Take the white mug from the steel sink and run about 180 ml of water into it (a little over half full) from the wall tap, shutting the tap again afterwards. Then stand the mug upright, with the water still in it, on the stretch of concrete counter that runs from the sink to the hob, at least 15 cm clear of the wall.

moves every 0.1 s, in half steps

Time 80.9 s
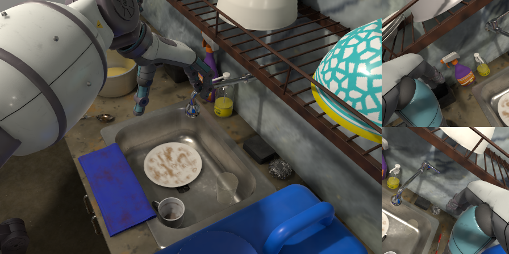C544 R492614389500600500588500548119t521486652i530630654m506630655e429567268 L446617494500600500413500451119t522514652i530370654m506370654e339608546

hold
L502510491500502497500
L503526479502506491500
L507550461505512485500t500499500i500501500m500501500
L510572445507518480500t500499500i500501500
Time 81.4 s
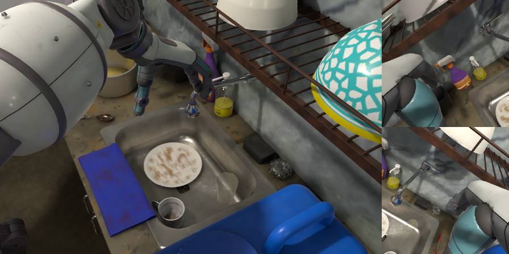C544 R492614389500600500588500548119t521486652i530630654m506630655e429567268 L447623488507600502411507456119t522513652i530371654m506370654e339611547

L511588435507524477500t500497501i500502501e488548511
L510594433506528474500m500503500e485556511
L510596433505530475500t500500501i500500501m500501500e485562514
L512598434504532477500t500499500i500501500m500502500e489566509
L513600435503534479500t500501500i500501500m500499500e492570506
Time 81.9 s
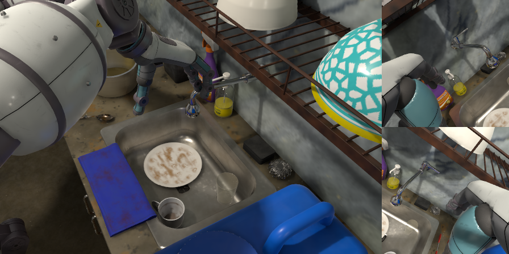C544 R492614389500600500588500548119t521486652i530630654m506630655e429567268 L451647472527596504406528480117t522511653i530375655m506372654e336625550

L515602436503534481500t499500500m500501500e495574506
L516598438501536483500i500496499e495572503
L518598439502538486500t500499500i500495499e497570500
L521600439500540487500e504568495
L524598439499540492500e511562493
